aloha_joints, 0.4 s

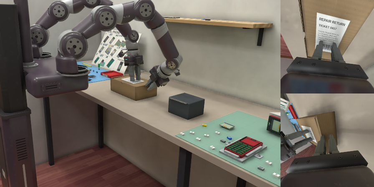R joints 18 51 14 85 -128 -60 -57, 486 -166 922, -1 72 -70, 1 -70 -72, 15. L joints -26 43 13 83 13 37 -72, 482 -50 938, 2 -15 -99, 100 2 1, 30. Torso joints 740. Base. Camera -402 -1174 1306, 60 74 -30, 78 -63 2
[-0.455, 0.747, 0.230, 1.440, 0.219, 0.652, -1.263, 0.32, 0.309, 0.894, 0.247, 1.482, -2.242, -1.055, -1.003, 0.16, 0.740, 0.000, 0.000, 0.000]

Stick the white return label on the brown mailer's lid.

[-0.482, 0.770, 0.206, 1.406, 0.154, 0.710, -1.189, 0.32, 0.323, 0.886, 0.243, 1.484, -2.261, -1.059, -0.997, 0.16, 0.740, 0.000, 0.000, 0.000]
